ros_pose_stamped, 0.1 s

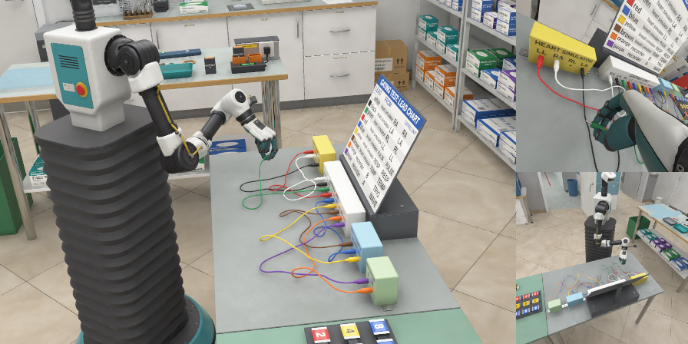R 336 -414 87, 0 0 -100, 8 -100 0, 7, tips 15 36 124, 23 58 125, 6 58 125, -10 43 56, -22 42 51. Base. Camera -1287 -1450 969, 75 50 -44, 53 -85 -6
pose: {position: {x: 0.3358, y: -0.4144, z: 0.0868}, orientation: {x: 0.999, y: 0.038, z: -0.002, w: 0.001}}
gripper: {position: 0.0068}
thumb: {thumb_x: 0.0148, thumb_y: 0.0363, thumb_z: 0.1238}
index: {index_x: 0.0232, index_y: 0.0577, index_z: 0.1253}
middle: {middle_x: 0.0065, middle_y: 0.0584, middle_z: 0.1246}
ring: {ring_x: -0.0099, ring_y: 0.0434, ring_z: 0.0556}
little: {little_x: -0.0218, little_y: 0.0416, little_z: 0.0505}
base: {forward: 0.0000, left: 0.0000, turn_left: 0.000}

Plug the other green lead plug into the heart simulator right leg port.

pose: {position: {x: 0.3364, y: -0.4139, z: 0.0868}, orientation: {x: 0.999, y: 0.038, z: -0.002, w: 0.001}}
gripper: {position: 0.0000}
thumb: {thumb_x: 0.0171, thumb_y: 0.0563, thumb_z: 0.1158}
index: {index_x: 0.0221, index_y: 0.0469, index_z: 0.1212}
middle: {middle_x: 0.0057, middle_y: 0.0485, middle_z: 0.1198}
ring: {ring_x: -0.0100, ring_y: 0.0437, ring_z: 0.0554}
little: {little_x: -0.0213, little_y: 0.0412, little_z: 0.0515}
base: {forward: 0.0357, left: 0.0124, turn_left: -0.045}
